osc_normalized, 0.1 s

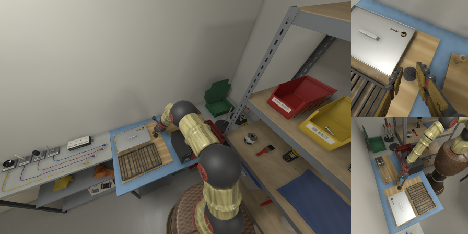R 728 150 93, 39 29 -87, 59 -80 0, 34. Base. Camera 55 170 1050, 62 -19 -76, -29 -96 0

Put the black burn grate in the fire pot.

[0.000, 0.001, -0.026, 0.000, 0.000, 0.000, 1.00, 0.000, 0.000, 0.000]
